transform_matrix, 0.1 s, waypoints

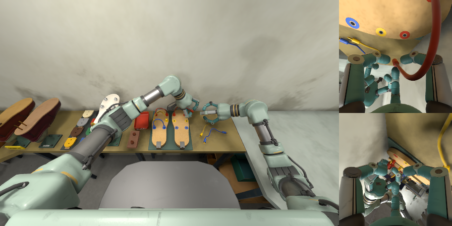R 527 -187 93, 34 78 -52, -94 25 -24, 37, tips 0 -27 133, 23 13 132, -23 13 132. L 558 -132 77, 7 -51 -86, 72 62 -31, 24, tips 0 20 133, 18 -10 133, -17 -10 133. Base. Head 0 49. Camera 104 -2 581, 66 0 -75, 0 -100 0
right matrix: 0.056 -0.939 0.340 0.527 -0.569 0.249 0.784 -0.187 -0.821 -0.237 -0.520 0.093; gripper: 0.037; thumb: 0.000 -0.027 0.133; index: 0.023 0.013 0.132; middle: -0.023 0.013 0.132
left matrix: -0.687 0.724 0.068 0.558 0.600 0.617 -0.510 -0.132 -0.411 -0.309 -0.858 0.077; gripper: 0.024; thumb: 0.000 0.020 0.133; index: 0.018 -0.010 0.133; middle: -0.017 -0.010 0.133
base: 0.000 0.000 0.000
head: 0.001 0.849

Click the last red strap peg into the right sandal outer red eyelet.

right matrix: 0.056 -0.939 0.340 0.527 -0.568 0.250 0.784 -0.187 -0.821 -0.237 -0.519 0.093; gripper: 0.036; thumb: 0.000 -0.026 0.132; index: 0.023 0.013 0.133; middle: -0.022 0.012 0.132
left matrix: -0.693 0.717 0.067 0.559 0.595 0.623 -0.508 -0.136 -0.406 -0.313 -0.859 0.074; gripper: 0.016; thumb: 0.000 0.016 0.133; index: 0.014 -0.007 0.133; middle: -0.012 -0.007 0.133
base: 0.000 0.000 0.001
head: 0.014 0.841
